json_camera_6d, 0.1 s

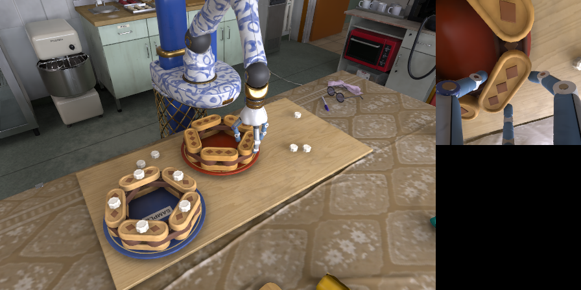R 119 -13 1005, 0 79 62, 93 22 -29, 77, tips 0 -48 147, 40 23 147, -40 23 147. Base. Camera 706, -1 -78 -62
{"arm": {"position": [0.119, -0.013, 1.005], "rotation": [0.363, -0.578, 0.731, 0.932, 0.223, -0.287], "gripper": 0.077, "thumb": [0.000, -0.048, 0.147], "index": [0.040, 0.023, 0.147], "middle": [-0.040, 0.023, 0.147]}, "base": [0.000, 0.000, 0.000]}

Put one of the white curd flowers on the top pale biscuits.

{"arm": {"position": [0.119, -0.013, 1.005], "rotation": [0.363, -0.578, 0.731, 0.932, 0.223, -0.287], "gripper": 0.082, "thumb": [0.000, -0.049, 0.147], "index": [0.042, 0.024, 0.147], "middle": [-0.043, 0.024, 0.147]}, "base": [0.000, 0.000, 0.000]}
